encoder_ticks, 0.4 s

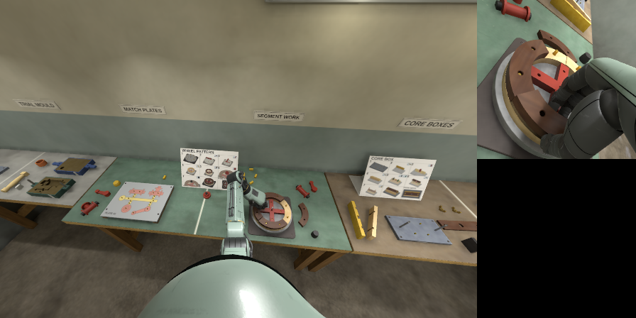R joints 7 23 71 -37 -103 99, 571 -192 81, -3 -1 -100, -39 -92 2, 31, tips 19 30 148, 31 80 150, 9 80 149, -14 51 67. Torso joints 823. Base. Head -9 45. Camera 108 -12 956, 70 -11 -71, -15 -99 0
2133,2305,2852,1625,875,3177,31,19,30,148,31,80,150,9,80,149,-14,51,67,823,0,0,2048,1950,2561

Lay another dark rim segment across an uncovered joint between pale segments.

2133,2308,2819,1630,897,3192,16,23,69,133,28,60,143,7,60,141,-14,51,67,822,0,0,2048,1950,2561
